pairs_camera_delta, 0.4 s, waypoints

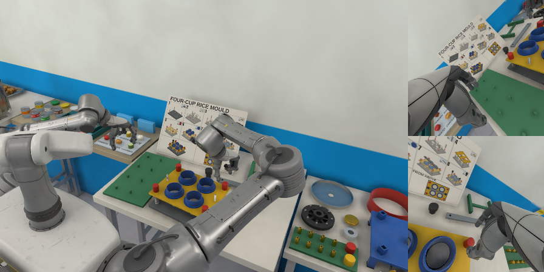R 80 150 1193, -3 86 50, 75 -31 58, 33, tips 13 17 134, 16 85 136, 7 47 80, -11 43 71. L -340 34 1285, -2 85 52, -72 35 -60, 71, tips 12 -7 134, 26 -94 136, 7 -94 135, -10 -44 71. Base. Camera 893, 3 -85 -52

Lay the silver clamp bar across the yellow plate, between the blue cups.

R: position x=+77 y=-3 z=+62 rotation rx=+0.4 ry=-12.1 rz=-6.9 grip=-11 thumb thumb_x=+0 thumb_y=+5 thumb_z=+0 index index_x=+0 index_y=-12 index_z=-1 middle middle_x=+0 middle_y=+0 middle_z=+0 ring ring_x=+0 ring_y=+0 ring_z=-1 | L: position x=+0 y=+0 z=+0 thumb thumb_x=+0 thumb_y=+0 thumb_z=+0 index index_x=+0 index_y=+0 index_z=+0 middle middle_x=+0 middle_y=+0 middle_z=+0 ring ring_x=+0 ring_y=+0 ring_z=+0
